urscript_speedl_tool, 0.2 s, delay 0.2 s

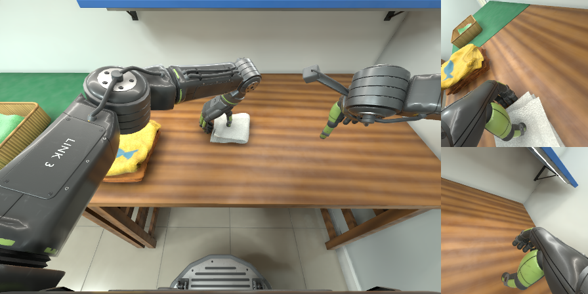R 288 352 352, 1 99 13, 64 -10 76, 61, tips 15 9 124, 21 85 125, 4 85 125, -13 85 122, -28 87 109. L -6 467 473, 17 98 8, 98 -16 -12, 48, tips 15 -15 124, 21 -78 126, 4 -78 125, -12 -79 122, -28 -81 109. Base. Head 0 52. Camera 487, 0 78 62, 100 0 0

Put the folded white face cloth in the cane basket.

speedl(in_tool([0.000, 0.000, 0.000, 0.00, 0.00, 0.00]), a=5) # right
rq_move(94) # right
set_thumb([0.000, 0.000, 0.000]) # right
set_index([0.000, 0.000, 0.000]) # right
set_middle([0.000, 0.000, 0.000]) # right
set_ring([0.000, 0.000, 0.000]) # right
set_little([0.000, 0.000, 0.000]) # right
speedl(in_tool([-0.003, 0.010, 0.002, 0.00, 0.00, 0.00]), a=5) # left
rq_move(156) # left
set_thumb([0.000, 0.000, 0.000]) # left
set_index([0.000, 0.005, 0.000]) # left
set_middle([0.000, 0.000, 0.000]) # left
set_ring([0.000, 0.005, 0.000]) # left
set_little([0.000, 0.000, 0.000]) # left
set_base([0.000, 0.000, 0.00])
set_head([0.00, 0.00])
